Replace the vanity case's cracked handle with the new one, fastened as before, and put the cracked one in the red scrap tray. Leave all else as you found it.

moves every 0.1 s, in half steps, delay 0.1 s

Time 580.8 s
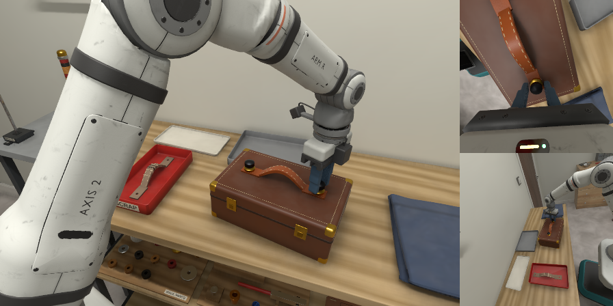C533 R547604376499600500565501576032e483504324

R500500500501384503500
R501500498499384502500
R501500498500390500500
R500498500500428500500
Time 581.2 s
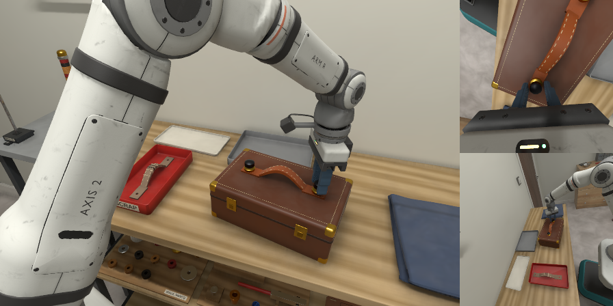C533 R547604376499600499488501599032e483504325

hold
R500500500500496500500
hold
R500500500502500501468
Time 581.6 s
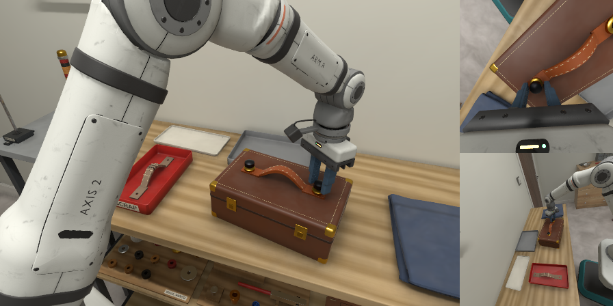C533 R547604376500600499457501590032e482504325

R500500500
R500500500500500500500
hold
hold
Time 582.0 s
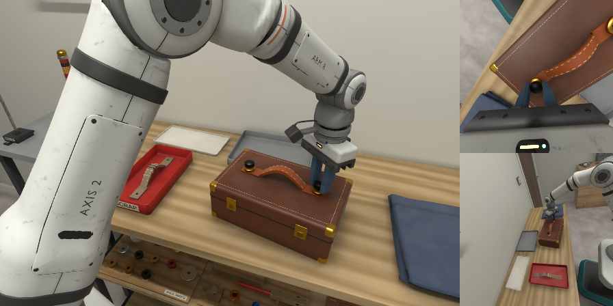C533 R547604376500600500457500590024e483504324

hold
R497500501500508500500
R497500501500546500500
R497500501500588500500
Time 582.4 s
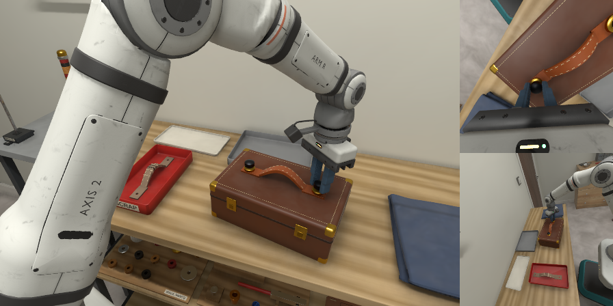C533 R547604376500600500462500592023e483504324

R499500502499612497500
R499500502499618497500
R499500502498620499500
R499500502500620500500
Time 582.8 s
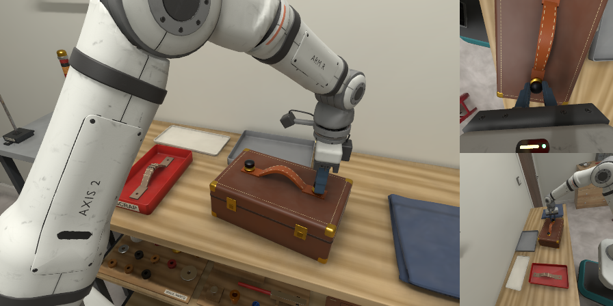C533 R547604376500600500537500593023e482504324

R499500502500620500500
R499500502498618499500
R499500502499618497500
R499500502501618498500
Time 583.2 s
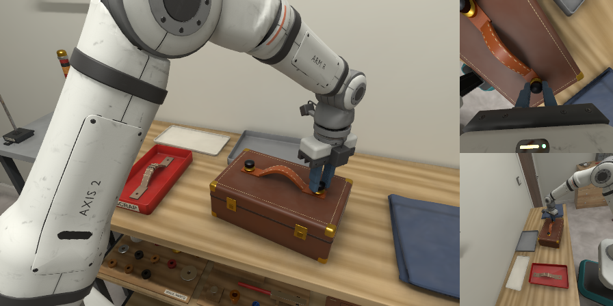C533 R547604376500600500594500535023e483504324

R499500502501620498500
R499500502500620500500
R499500502500618500500
R499500502501616498500
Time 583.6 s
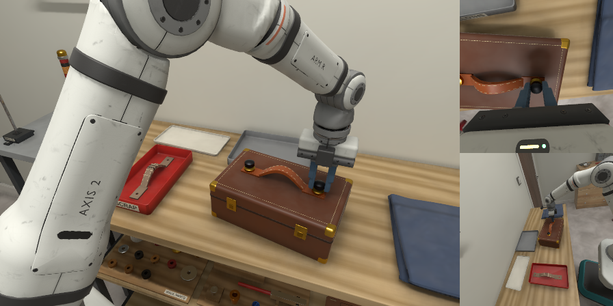C533 R547605376500600500589500453023e482504324

R499500502501618498500
R499498502499618497500
R499498502498618499500
R499500502499616497500
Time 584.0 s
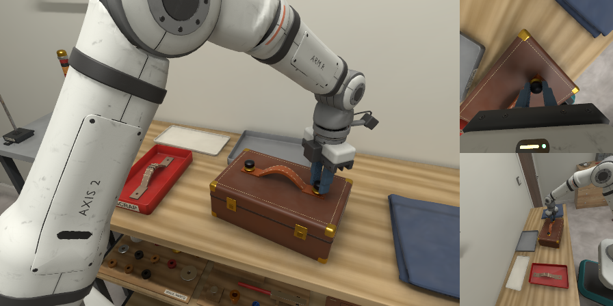C533 R547605376500600500525500403023e482504324

R499500502501616498500
R499500502501618498500
R499500502500618500500
R500498500500618500500
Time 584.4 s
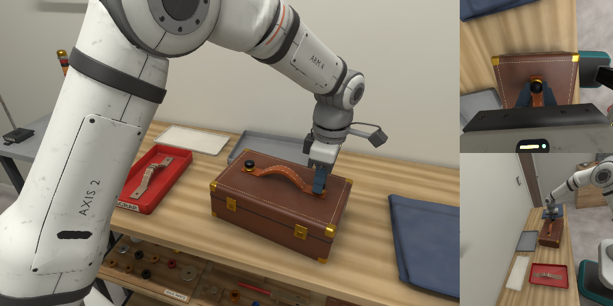C533 R547605376500600500445500416023e482504324

R500498500501618498500
R500500500499618497500
R500500500498616499500
R500500500500616500500
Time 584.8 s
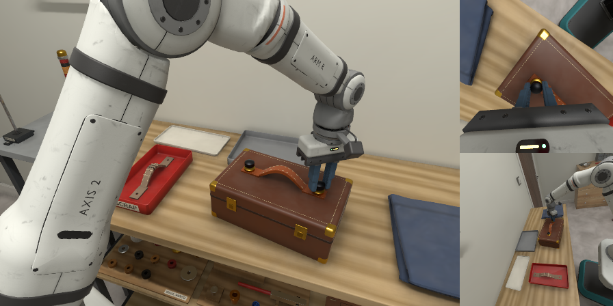C533 R547605376500600500401500485023e482504324

R500500500501618498500
R499500502499610497500
R499498502498570499500
R499498502500528500500
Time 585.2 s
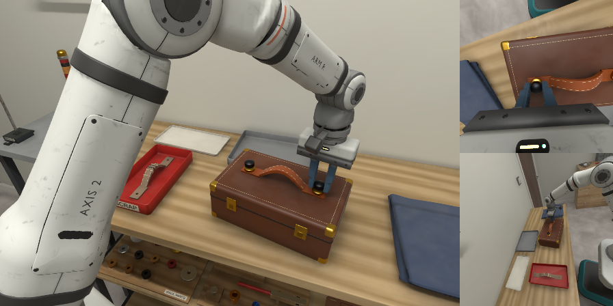C533 R547605376500600500419500559023e483504324

hold
hold
R499498502500500500510
R499498502501500498509
hold
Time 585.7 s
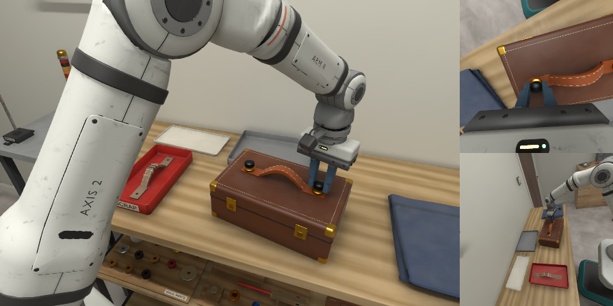C533 R547605376499600499423500563023e483504325

R498500499500498500500
R501500498499490502500
R500500500500454500500
R500500500500412500500
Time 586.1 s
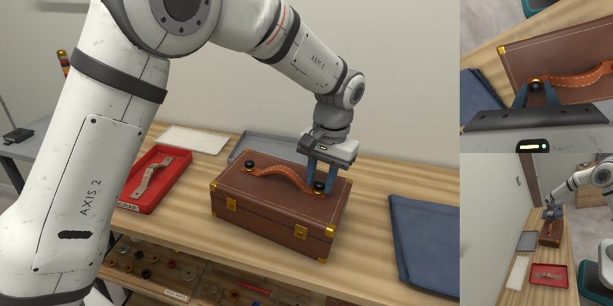C533 R547605376500600500421500561032e483504325

R498500499500388500500
R500500500501382503500
R500498500501382503500
R501498498499382502500
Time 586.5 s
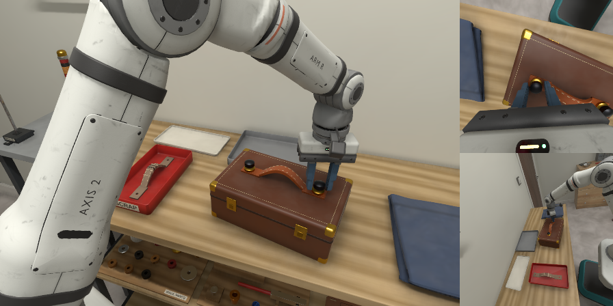C533 R547605376500600500400500495032e482504324

R500500500500384500500
R500500500502384501500
R500500500501382503500
R500500500499382502500
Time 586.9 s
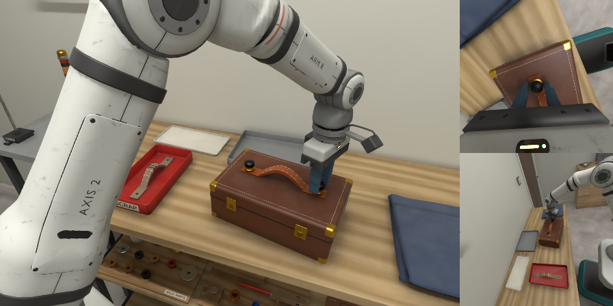C533 R547605376500600500436500423032e482504324

R500500500500382500500
R500500500502384501500
R498498499501384503500
R500500500499382502500
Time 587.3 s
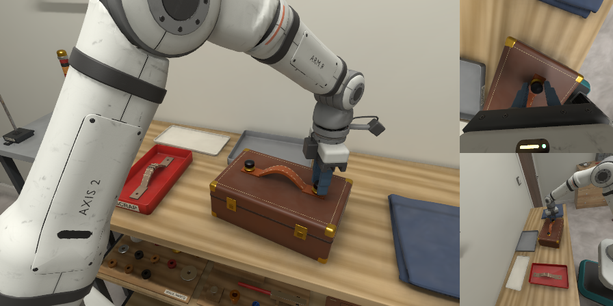C533 R547605376500600500514500401032e482504324

R500500500500382500500
R500500500500384500500
R498498499500384500500
R500500500499382502500
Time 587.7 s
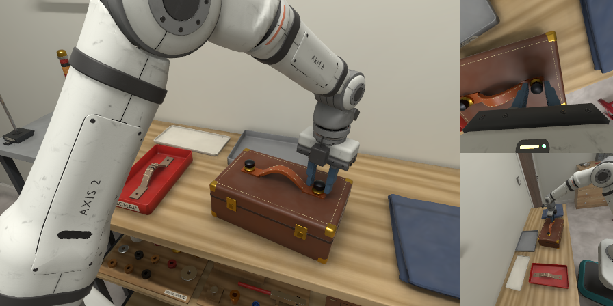C533 R547605376500600500583500444032e482504324

R500500500499382502500
R500500500501382503500
R500498500502384501500
R501498498500384500500
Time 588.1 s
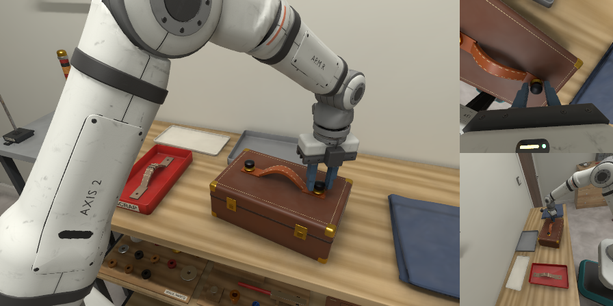C533 R547605376499600500597501524032e483504324

R500500500500382500500
R500500500499382502500
R500500500501382503500
R500500500502384501500
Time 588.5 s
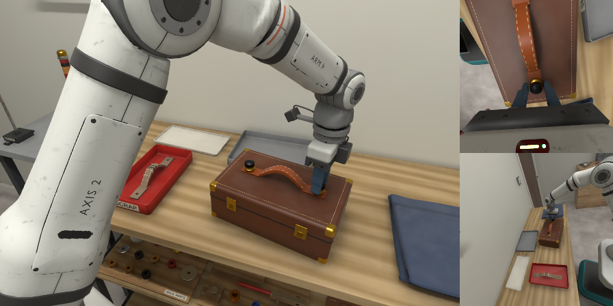C533 R547605376500600500548501588032e483504325

R500500500502384501500
R500500500500390500500
R500500500500428500500
hold
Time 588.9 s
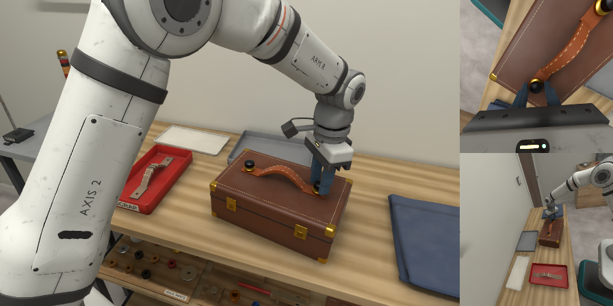C533 R547605376500600500469500595032e483504325

R498498499500496500500
hold
hold
hold
R501500498500500500468
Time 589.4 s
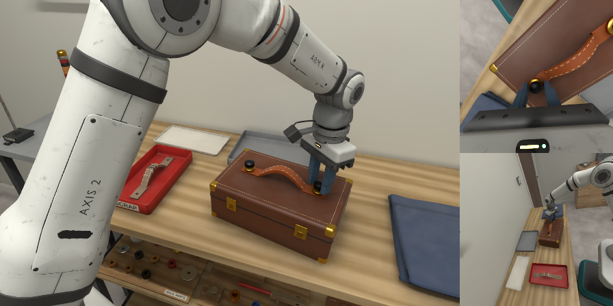C533 R547605376500600500457500590032e482504324

hold
R500500500
hold
hold
hold
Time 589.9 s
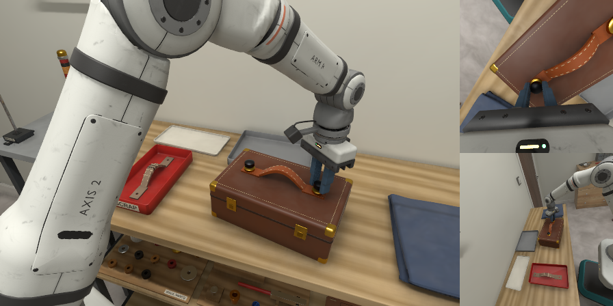C533 R547605376500600499457500590023e482504324

R499500502500524500500
R499500502500570500500
R499500502500604500500
R499500502501616498500
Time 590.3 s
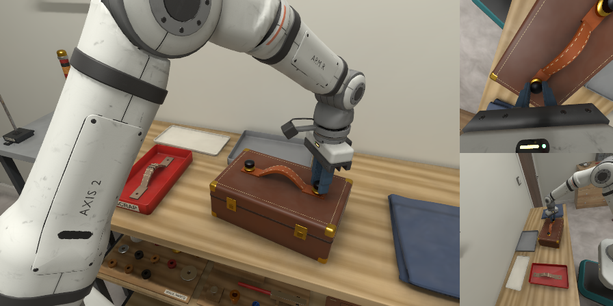C533 R547605376500600500486500599023e483504324

R499500502501618498500
R499500502498620499500
R499500502500618500500
R499500502500618500500
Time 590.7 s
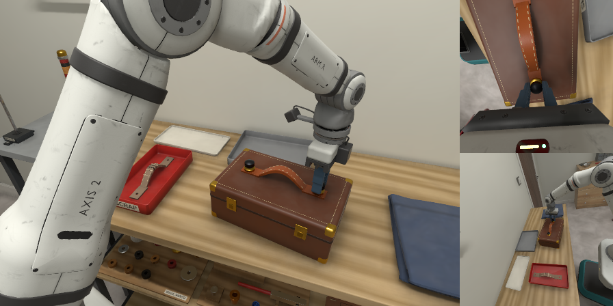C533 R547605376500600500564500577023e483504324

R499500502500618500500
R499500502498618499500
R499500502498618499500
R499500502501618498500
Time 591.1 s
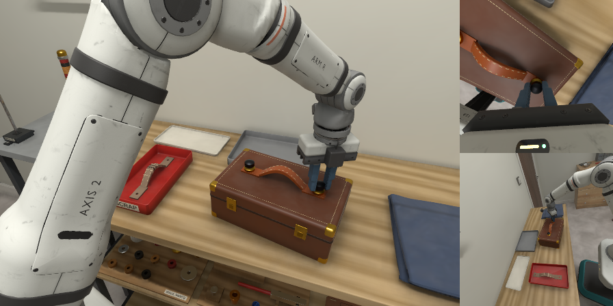C533 R547605376500600500600500504023e483504324

R499500502501618498500
R499500502501618498500
R499500502498618499500
R499500502499618497500
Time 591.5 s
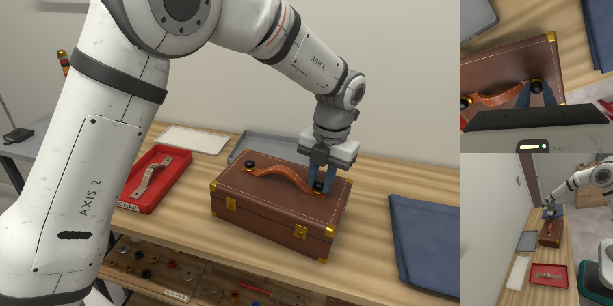C533 R547605376500600500570500429023e483504324

R499500502499616497500
R499500502501616498500
R499500502500618500500
R499500502500618500500
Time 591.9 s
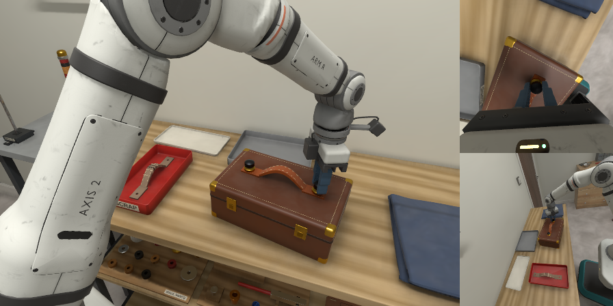C533 R547605376500600500495500400023e482504324

R499500502499618497500
R499500502499618497500
R499500502500618500500
R499500502500618500500
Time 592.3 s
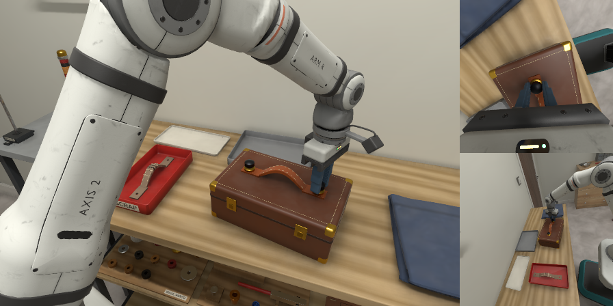C533 R547605376500600500422500437023e482504324

R499500502501618498500
R499500502499616497500
R499500502501616498500
R499500502501618498500
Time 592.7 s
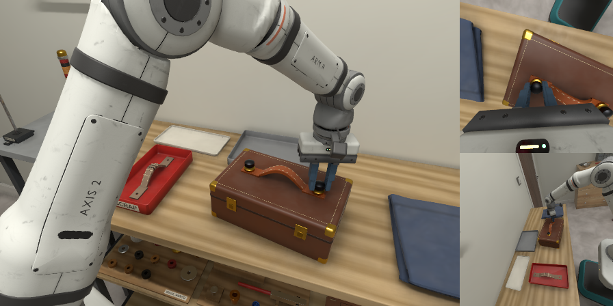C533 R547605376500600499401500515023e483504324

R499500502501594498500
R499500502500548500500
hold
hold
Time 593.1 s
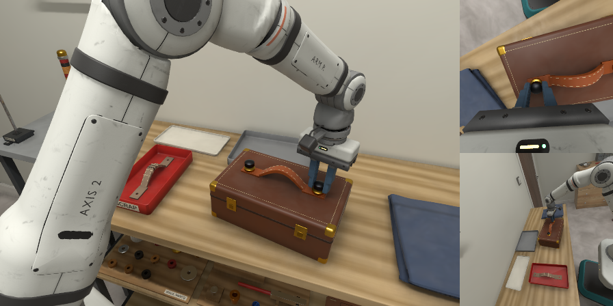C533 R547605376500600500422500563023e483504324

R499500502500500500510
R499500502500500500509
hold
hold
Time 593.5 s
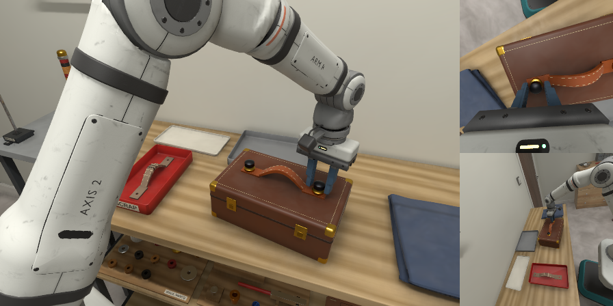C533 R547605376500600500423500563032e483504325

R500498500500492500500
R500498500500454500500
R500500500500410500500
R501500498500388500500
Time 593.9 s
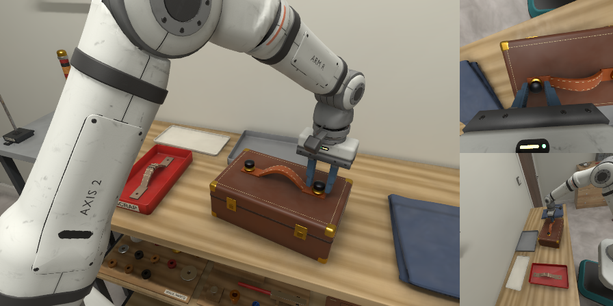C533 R547605376500600500411500546032e483504325

R500500500499384502500
R500498500501382503500
R500500500501382503500
R501500498502384501500
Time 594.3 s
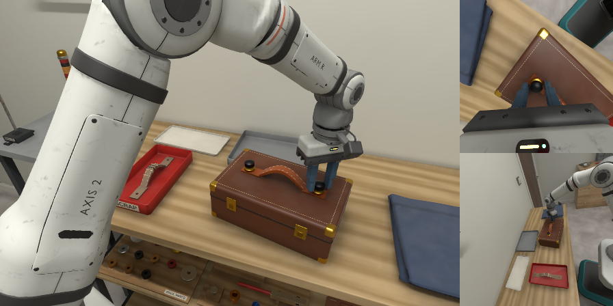C533 R547605376500600500406500465032e483504325

R500500500500384500500
R500498500500382500500
R500498500499382502500
R498500499501382503500
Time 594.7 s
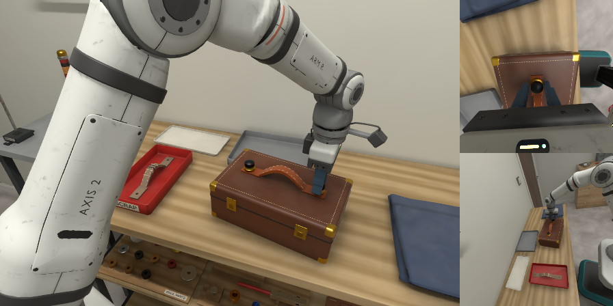C533 R547605376501600500463500407032e482504324

R500500500501384503500
R500500500502384501500
R500500500500382500500
R498500499500382500500
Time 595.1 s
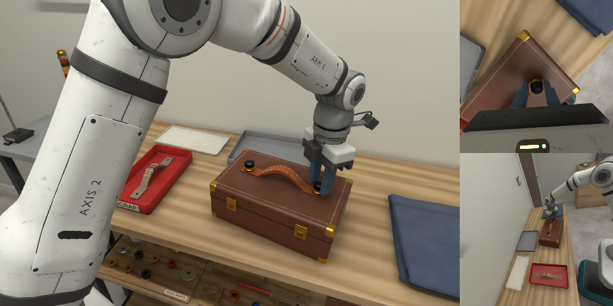C533 R547605376500600501544501410032e483504324

R500500500499384502500
R500500500499384502500
R500500500500382500500
R498498499502382501500
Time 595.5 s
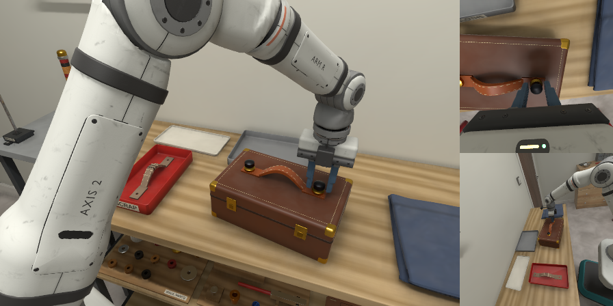C533 R547605376500600500596500472032e483504325

R498498499501382503500
R500500500499384502500
R500500500500384500500
R500500500502382501500
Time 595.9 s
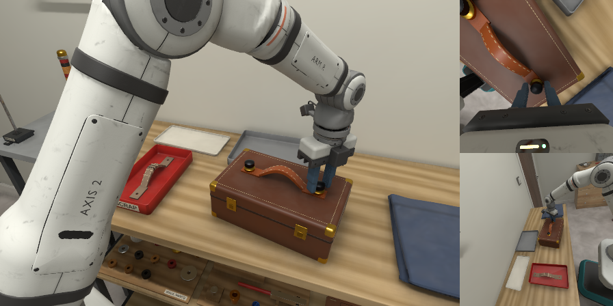C533 R547605376499600500585501552032e483504324

R501500498502382501500
R500500500500384500500
R500498500500384500500
R500498500500382500500
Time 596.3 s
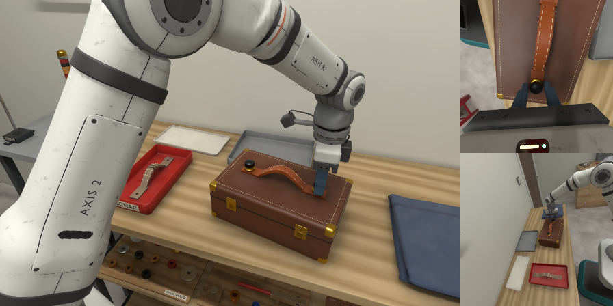C533 R547605376500600500519500598032e483504324

R500500500499390502500
R500500500499428502500
R500500500
hold
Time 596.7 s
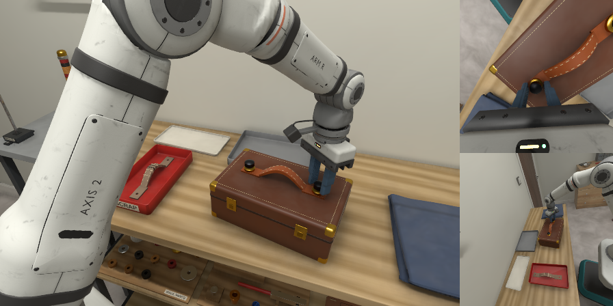C533 R547605376500600499457501590032e483504325

hold
R500500500500500500468
hold
hold
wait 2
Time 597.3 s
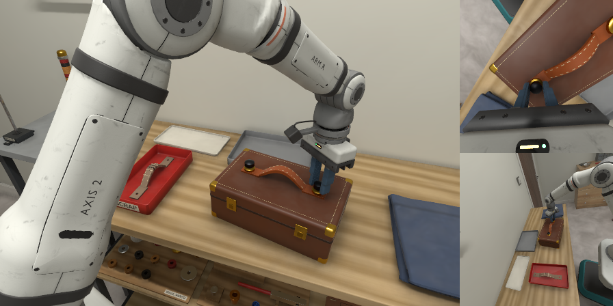C533 R547605376500600499457501590024e483505325

hold
R499500502501508498500
R499500502501546498500
R499500502501590498500
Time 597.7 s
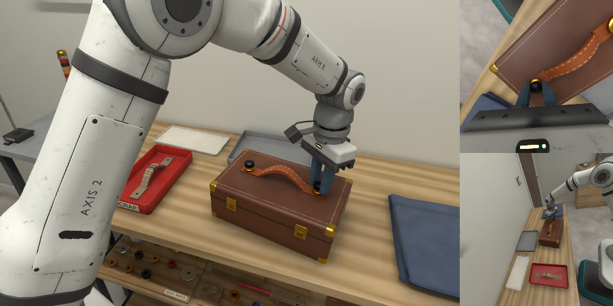C533 R547605376500600499459501591023e483504325

R499500502500614500500
R499500502500618500500
R499500502501618498500
R499500502499618497500
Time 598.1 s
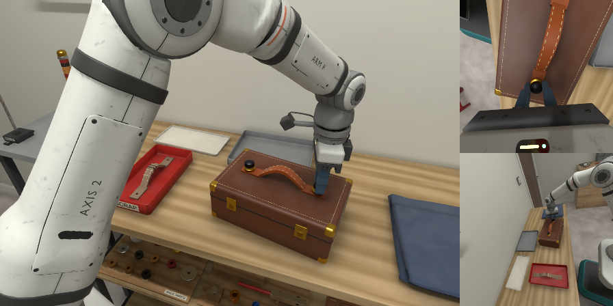C533 R547605376499600500528500596023e483504324

R499500502498618499500
R499500502500618500500
R499500502500620500500
R499500502501620498500
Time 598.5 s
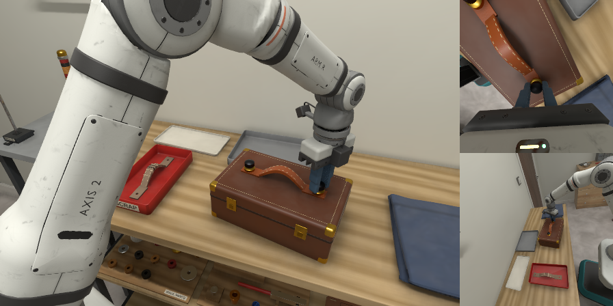C533 R547605376500600500590500545023e483504324

R499500502501618498500
R499500502501618498500
R499500502500618500500
R499500502500618500500
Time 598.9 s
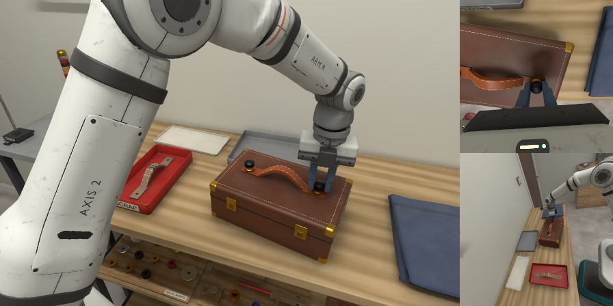C533 R547605376500600500593500463023e483504324

R499500502499618497500
R499500502499620497500
R499498502499618497500
R499498502501618498500
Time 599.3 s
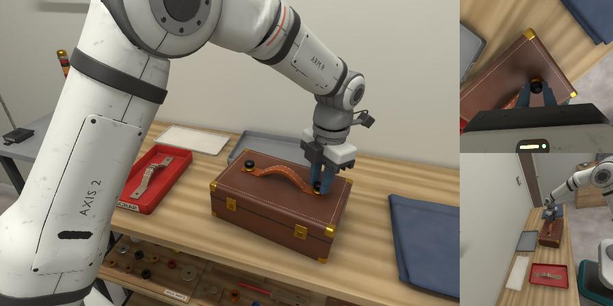C533 R547605376500600500535500406023e483504324

R499498502501618498500
R499498502500618500500
R499498502500618500500
R499498502499618497500
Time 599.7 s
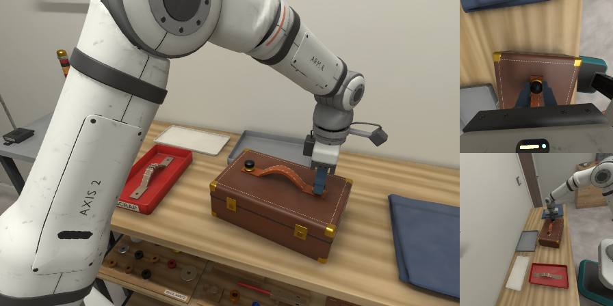C533 R547605376500600500455500411023e482504324

R499498502499618497500
R499498502501618498500
R499498502501620498500
R499498502501620498500
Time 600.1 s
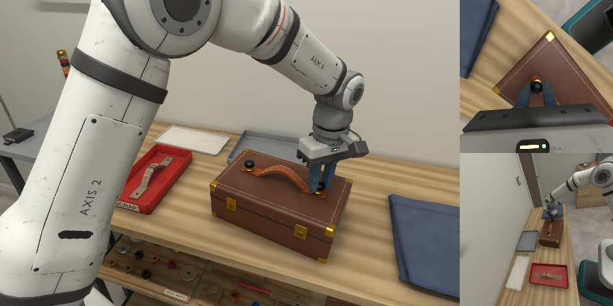C533 R547605376500600499404500474023e482504325

R499498502501618498500
R499498502501610498500
R499498502501572498500
hold
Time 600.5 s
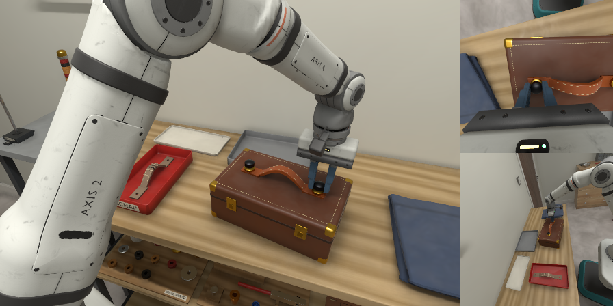C533 R547605376500600500415500553023e483504325

R499498502500506500500
hold
hold
R499498502500500500510
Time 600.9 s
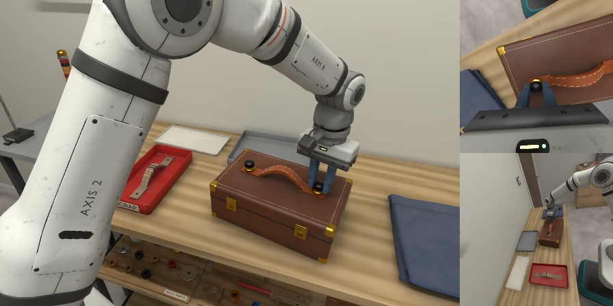C533 R547605376500600500423500563023e483505325

R499498502500500500509
hold
hold
R501500498500492500500
R501500498500456500500
